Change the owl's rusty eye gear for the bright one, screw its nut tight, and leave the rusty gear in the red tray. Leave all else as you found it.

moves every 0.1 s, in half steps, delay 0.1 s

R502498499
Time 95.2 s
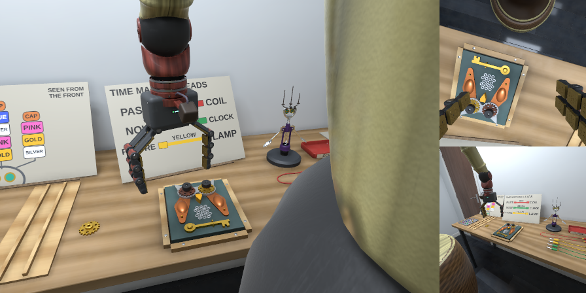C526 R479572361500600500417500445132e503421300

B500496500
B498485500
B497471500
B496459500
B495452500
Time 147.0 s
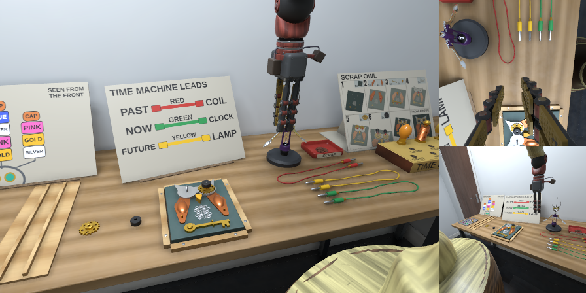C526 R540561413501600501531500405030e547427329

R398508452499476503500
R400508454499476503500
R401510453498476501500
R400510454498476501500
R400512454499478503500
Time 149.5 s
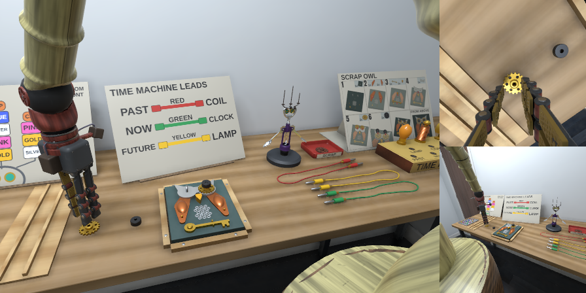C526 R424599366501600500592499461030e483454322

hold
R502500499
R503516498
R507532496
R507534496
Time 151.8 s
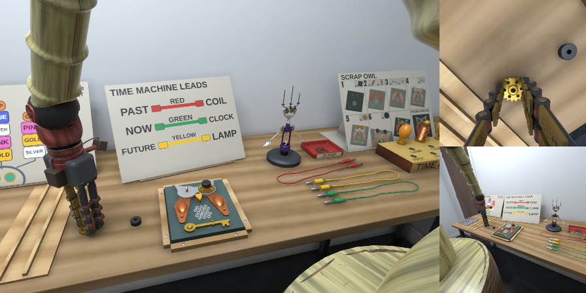C526 R424607366501600500592499461029e481459323

hold
hold
hold
R504496499500500500495
hold
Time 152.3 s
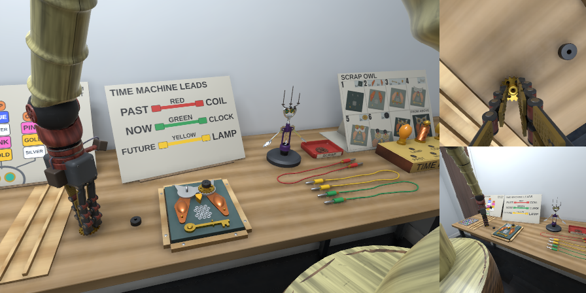C526 R424607366501600500592499461016e481459323

hold
hold
hold
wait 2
R502486499
R503462501
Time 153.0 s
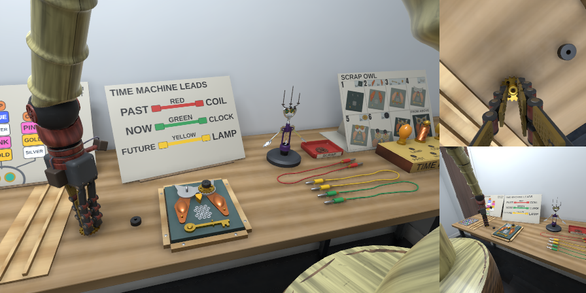C526 R425607366501600500592499461016e481459323

R509436503501502502500
R527418511500504500500
R549422523500506500500
R573452538498508501500
R590482545497508499500
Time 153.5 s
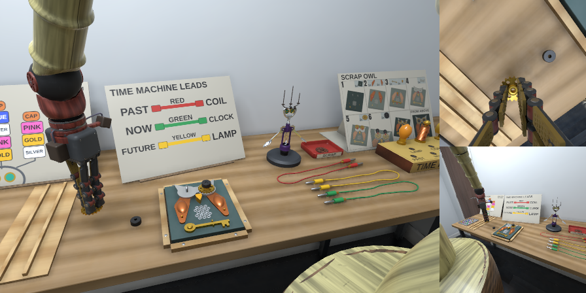C526 R430591368500600501591501458016e489448321

R594494548499510498500
R591494550501510497500
R593496546502510499500
R595496545502510499500
R596496547502508499500
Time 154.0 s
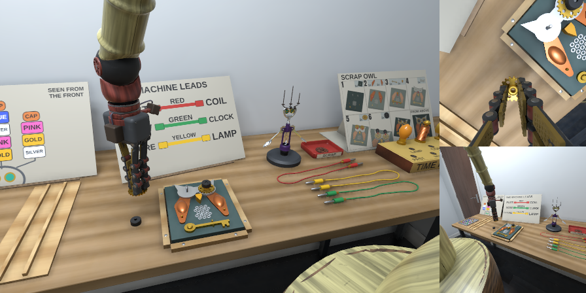C526 R454589381500600500587500450016e503443327

R592498547501508497500
R588504545499508498500
R573512538500506500500
R543518522502504499500
R519518507
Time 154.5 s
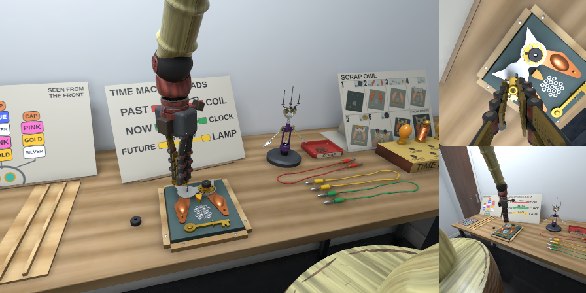C526 R477591393499600499583500444016e514442334

R504510499
hold
hold
hold
R503500501
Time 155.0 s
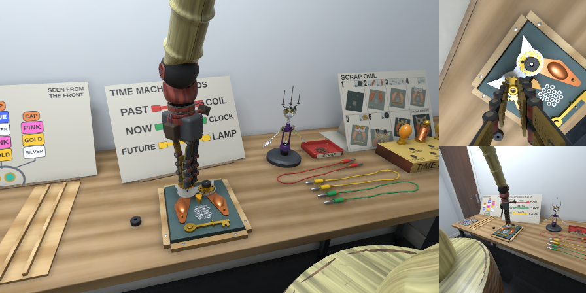C526 R480594394500600500583500444016e514444335

R500506500
R500508500
R502506499
R503508498
R503512498
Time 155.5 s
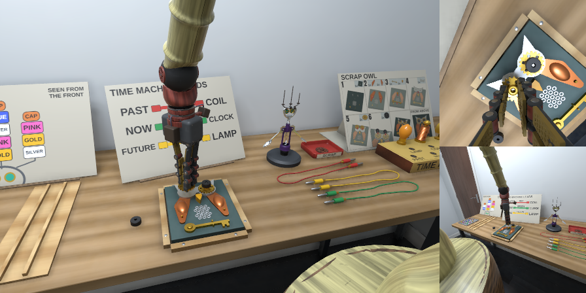C526 R479596394500600500583500444016e514445337

R502514499
R502514499
R502508499
hold
hold
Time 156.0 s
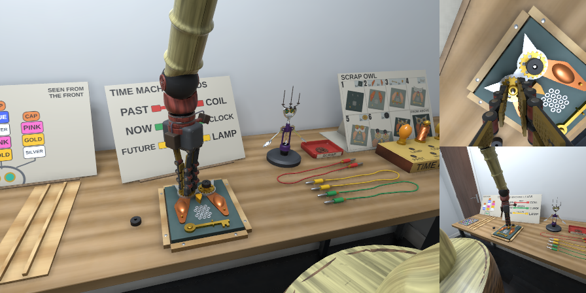C526 R479599394500600500583500444016e513447338

hold
hold
hold
hold
hold
R502498499500500500517
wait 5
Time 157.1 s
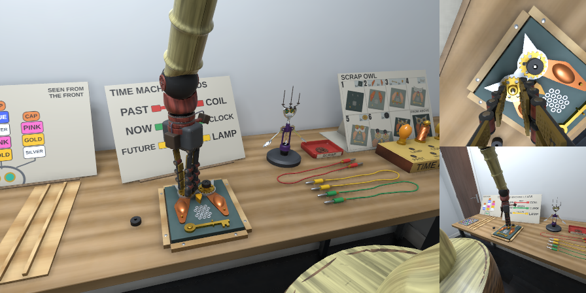C526 R479599394501600500583500444030e513448338

hold
hold
hold
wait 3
R501484497
R498462494
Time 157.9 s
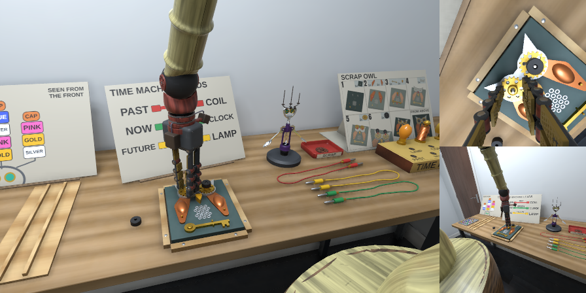C526 R479599394501600500583500444033e513448338

R479450480
R449462457
R427480438
R420494433
R421502435
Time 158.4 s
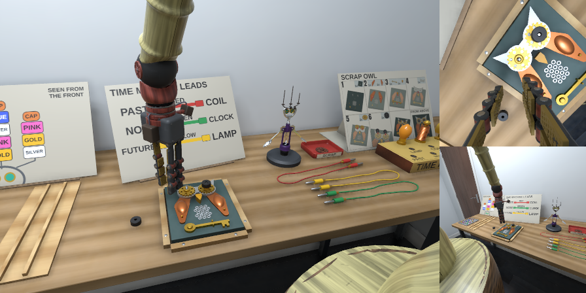C526 R467591384501600501583500444033e509442330

R423510436
R440522446
R463538467
R486536486
R498516497
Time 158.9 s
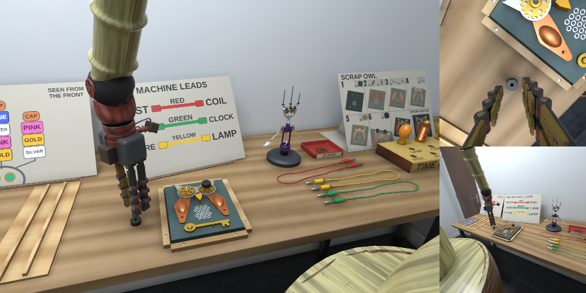C526 R451598371502600500583499444033e498445325

hold
hold
hold
hold
hold
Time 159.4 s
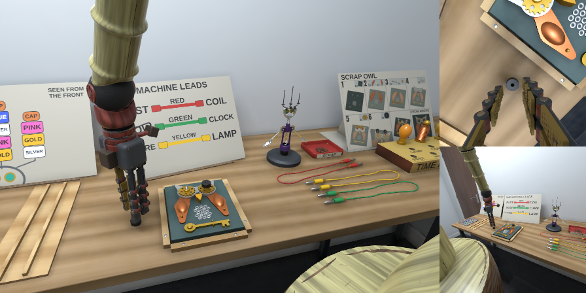C526 R451599371501600500583500444033e497447325

R501498502
hold
hold
hold
R503518498
R503538498
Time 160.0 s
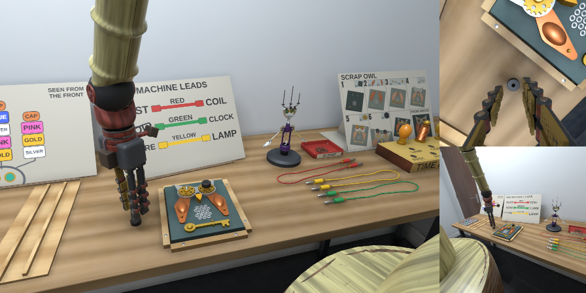C526 R451599371501600500583500444033e496448326

R504540499
R503526501
R503510498
R503502498
hold
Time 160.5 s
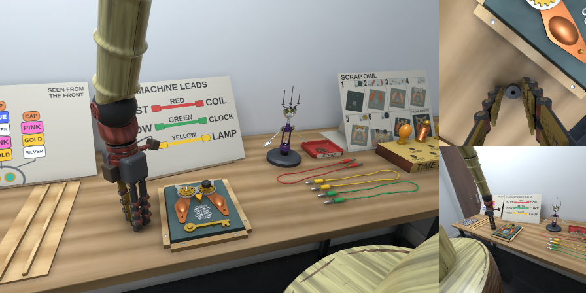C526 R451608371501600500583499444033e494452328

hold
R503496501500502500483
hold
hold
hold
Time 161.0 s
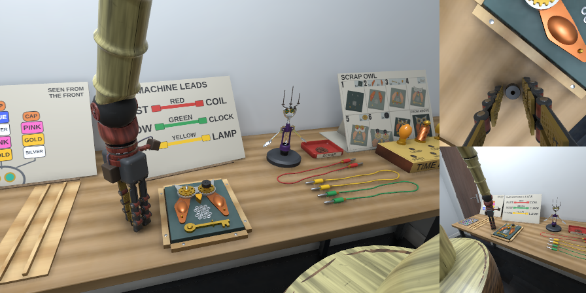C526 R451608371501600500582499443033e494452328

hold
hold
hold
hold
hold
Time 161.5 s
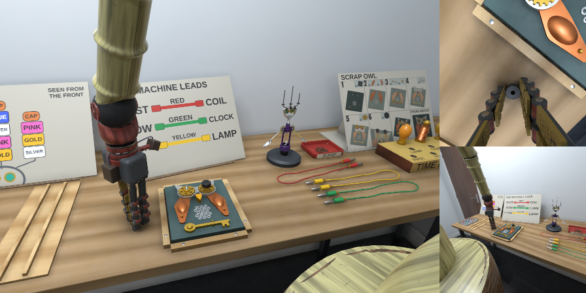C526 R451608371501600500582499443024e494452328

hold
R502496499499500503490
hold
R502496499500500500500
hold
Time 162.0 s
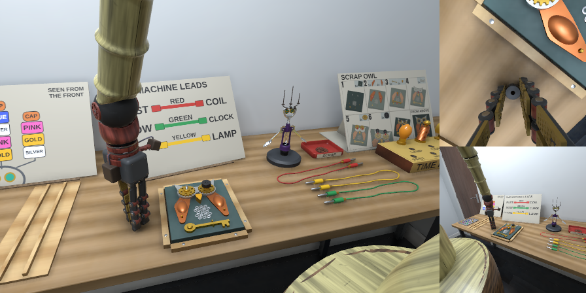C526 R451607371500600500582500443023e495452328

hold
hold
R504492499
R504472499500498500500
R506450501500494500500
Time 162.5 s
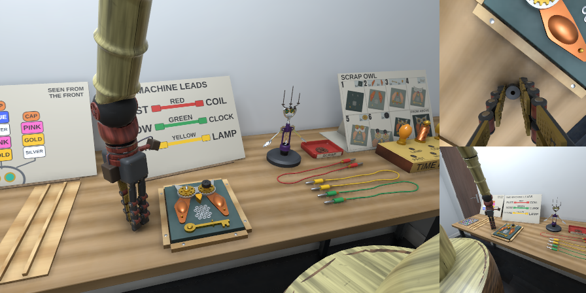C526 R451607371500600500582500443023e495452328

R517428511500482500500
R533424524500468500500
R553444544500458500500
R571472556499452498500
R577492562499448498500
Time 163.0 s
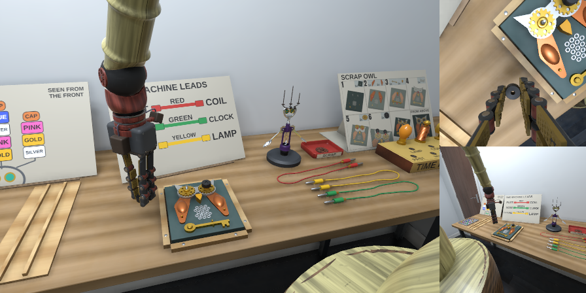C526 R457592376500600501593501462023e503442325

R577496562500446500500
R574500557502450499500
R567504549502458499500
R546512532502470499500
R523518516502482499500
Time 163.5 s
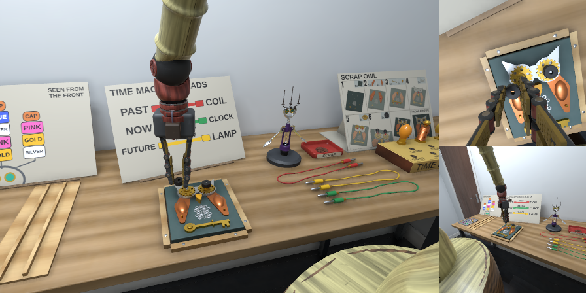C526 R477592392499600500600501508023e514442334

R508512504
hold
R501496497500500500500
hold
hold
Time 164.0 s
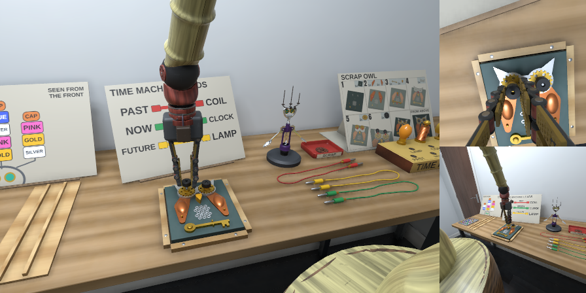C526 R480595394500600500599500516023e514444336

R503500501
R501504502
R500506500
R502506499
R503506498
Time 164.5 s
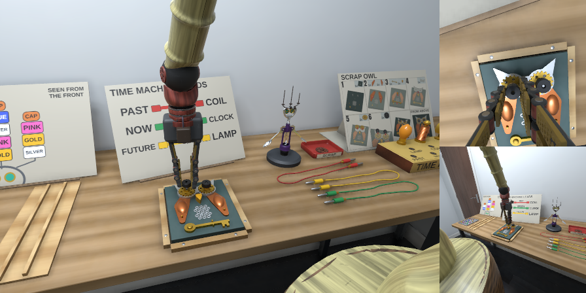C526 R480596395500600500599500516023e514445337

R503508498500504500500
R502504499500518500500
R502500499500538500500
R502500499500570500500
R502500499501596502500
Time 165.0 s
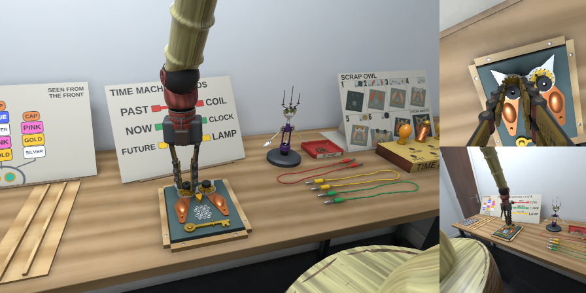C526 R480597395500600500600500495023e513446337

R502500499501608502500
R502500499501610502500
R502500499501610502500
R500500500501610502500
R500500500501612502500
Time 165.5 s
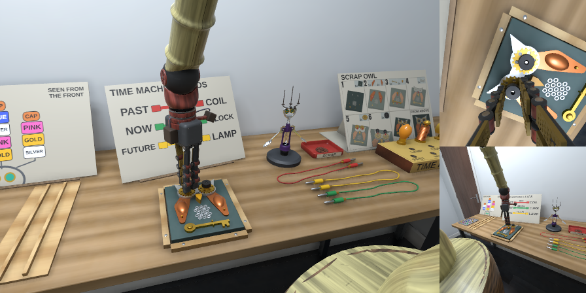C526 R480597395500600500558500419023e514446337

R500500500501612502500
R500500500502610499500
R500500500502610499500
R500500500503612501500
R500500500503612501500
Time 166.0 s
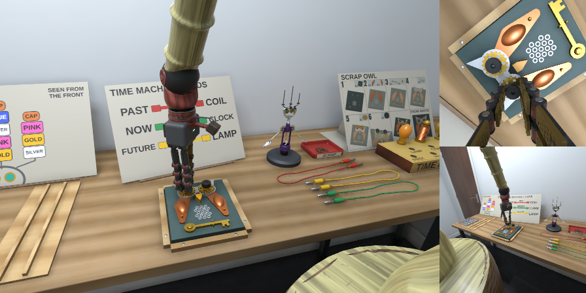C526 R480597394501600499450500413023e513446337

R500500500503610501500
R500500500503610501500
R501500502503612501500
R501500502503612501500
R501500502503610501500
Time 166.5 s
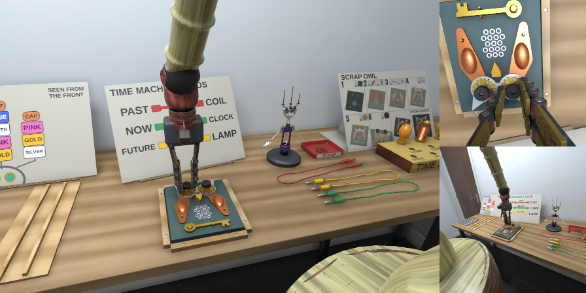C526 R480597394500600500401500488023e514446337

R501500502501610502500
R501500502500612500500
R501500502502612499500
R501500502503610501500
R501500502501610502500
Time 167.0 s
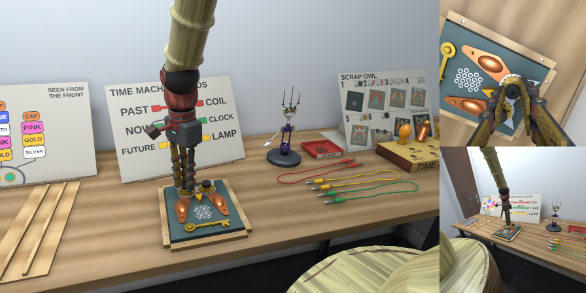C526 R480597394500600500440500580023e513446337

R503500501501612502500
R503498501503612501500
R503498501501610502500
R503498501501602502500
R503498501502566499500
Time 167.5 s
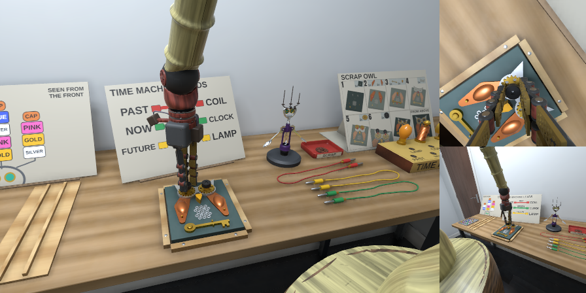C526 R480597394500600499537501593023e514446337

hold
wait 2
R503498501502500499510
R503498501502500499508
R503498501502498499500
R503498501502494499500
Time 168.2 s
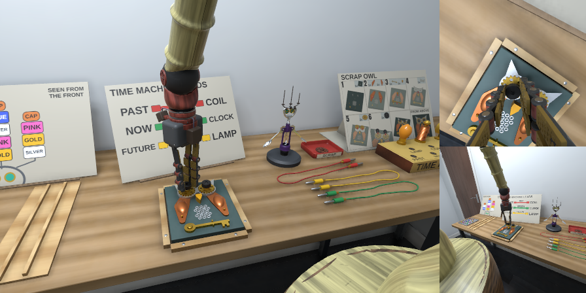C526 R480597395500600499562500578023e514446337

R502498499502480499500
R503498498500462500500
R503496498500432500500
R503496498500406500500
R502496499500392500500
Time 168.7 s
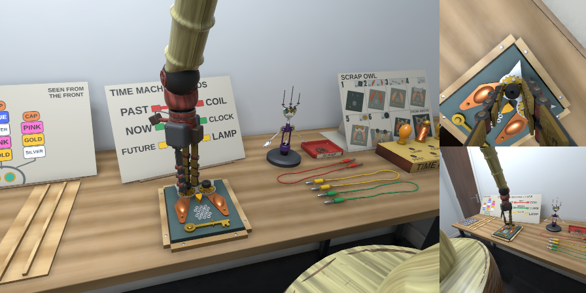C526 R480597395500600500527500596031e514446337

R502498499500390500500
R502498499500390500500
R502498499500390500500
R502496499500388500500
R503496498500388500500
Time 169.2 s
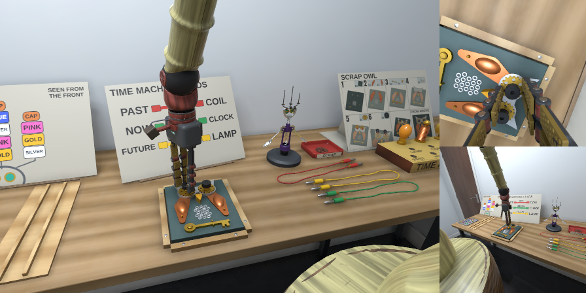C526 R480597394500600500430500572031e513446337

R504496499500390500500
R503496501500390500500
R500496500499390498500
R502498499499390498500
R502498499500390500500
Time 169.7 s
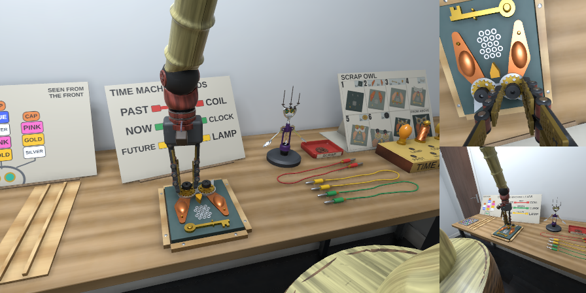C526 R480597394500600500403500475031e513446337

R502498499500390500500
R502496499500388500500
R502496499500388500500
R503496501500390500500
R503498498500390500500
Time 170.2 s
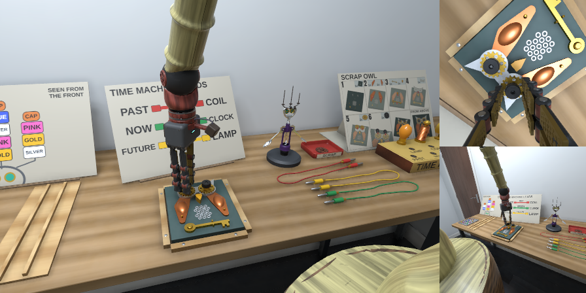C526 R480597395500600500483500401031e514446337

R503498498500390500500
R502496499500390500500
R500496500500390500500
R502496499500388500500
R502498499500388500500
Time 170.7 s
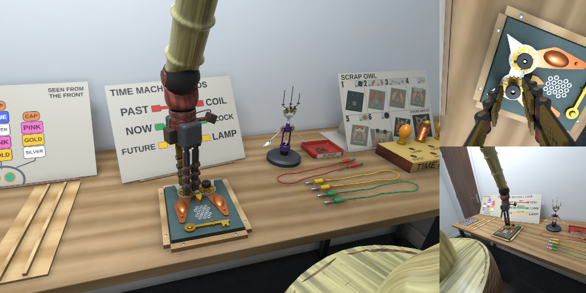C526 R480597395500600500570500428031e514446337

R502496499500398500500
R502496499500436500500
hold
hold
R503498498500500500500
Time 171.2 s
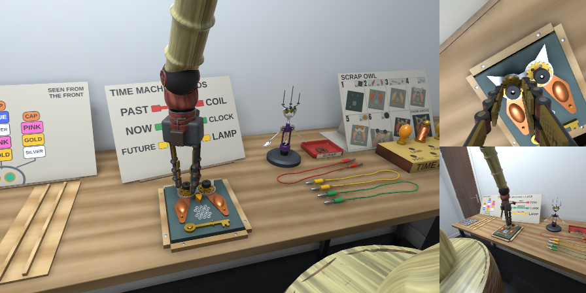C526 R480597395500600500598500480031e514446337

hold
R502498499500500500485
hold
R502496499500502500500
hold
R502496499501506502500
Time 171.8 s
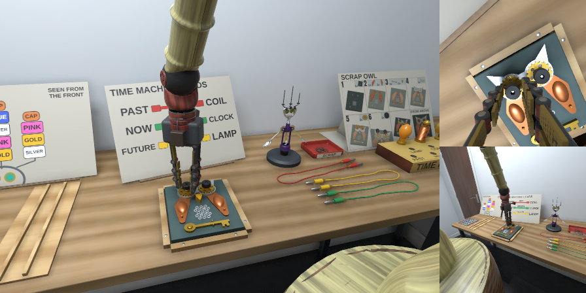C526 R480597394500600500598500480029e513446337

R502496499500520500500
R502496499500536500500
R502496499500568500500
R502496499500596500490
R502496499500608500500
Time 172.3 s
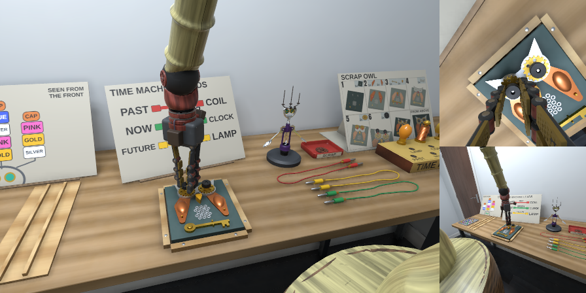C526 R480597394500600500587500451023e513446337

R502496499500610500500
R502496499500610500500
R502496499500610500500
R502496499500612500500
R502496499500612500500
